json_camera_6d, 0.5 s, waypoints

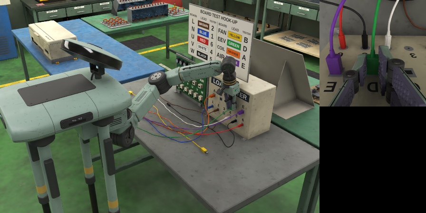R 376 -2 1806, 18 80 57, -55 -40 73, 16. Base. Camera 1900, -2 -87 -49
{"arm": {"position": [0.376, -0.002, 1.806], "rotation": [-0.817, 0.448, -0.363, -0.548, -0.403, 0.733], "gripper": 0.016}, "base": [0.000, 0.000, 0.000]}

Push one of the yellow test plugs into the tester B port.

{"arm": {"position": [0.377, -0.002, 1.805], "rotation": [-0.817, 0.447, -0.364, -0.547, -0.403, 0.734], "gripper": 0.026}, "base": [0.000, 0.000, 0.000]}
